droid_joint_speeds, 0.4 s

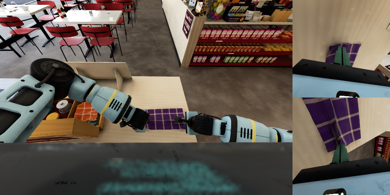R joints 54 54 -83 124 21 -72 -10, 389 -231 37, 49 -1 -87, 87 -2 49, 2. L joints 96 9 -126 107 -131 65 27, 387 27 37, 38 0 -92, 92 -1 38, 2. Torso joints 506. Base. Head 0 52. Camera 104 0 624, 62 0 -78, 0 -100 0

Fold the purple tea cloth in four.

[-0.05, -0.01, -0.03, -0.02, -0.07, 0.03, 0.03, 1.00, -0.06, -0.02, -0.02, -0.02, -0.06, 0.00, 0.04, 0.99, 0.002, 0.000, 0.000, 0.000, 0.00, 0.00]
